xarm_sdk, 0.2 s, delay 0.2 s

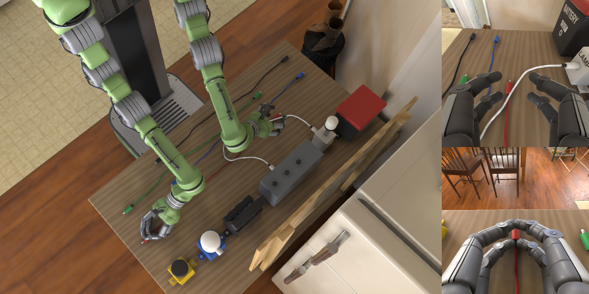R 601 -433 27, 2 -82 -57, -100 -2 0, 0, tips 18 -5 145, 18 5 145, -18 9 146, -18 -9 146. L 592 172 73, -2 83 -56, 100 2 0, 40, tips 18 28 147, 18 -29 147, -18 -28 146, -18 28 147. Base. Camera 982 -426 1469, -29 25 -92, 68 74 -2
right.set_servo_cartesian([600.5, -433.1, 27.3, -179.9, -55.5, -88.7])
right.set_gripper_position(0)
right.move_thumb(18.4, -4.6, 144.9)
right.move_index(18.4, 4.7, 144.8)
right.move_middle(-18.4, 9.1, 146.5)
right.move_ring(-18.4, -8.8, 146.1)
left.set_servo_cartesian([592.5, 172.1, 72.6, -179.7, -55.7, 91.0])
left.set_gripper_position(271)
left.move_thumb(18.4, 27.7, 146.9)
left.move_index(18.4, -28.6, 146.7)
left.move_middle(-18.4, -28.1, 146.5)
left.move_ring(-18.4, 28.2, 146.7)
base.move(0.0, 0.0, 0.0)

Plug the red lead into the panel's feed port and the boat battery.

right.set_servo_cartesian([601.1, -443.2, 35.2, -179.9, -55.4, -88.8])
right.move_thumb(18.4, 25.1, 124.1)
right.move_index(18.4, -36.9, 111.0)
right.move_middle(-18.4, -37.0, 109.5)
right.move_ring(-18.4, 35.1, 111.1)
left.set_servo_cartesian([590.4, 160.8, 72.6, -179.6, -55.5, 90.7])
left.set_gripper_position(274)
left.move_thumb(18.4, 27.8, 146.9)
left.move_index(18.4, -28.3, 146.7)
left.move_middle(-18.4, -28.4, 146.4)
left.move_ring(-18.4, 28.6, 146.6)
base.move(0.1, 0.0, 0.0)
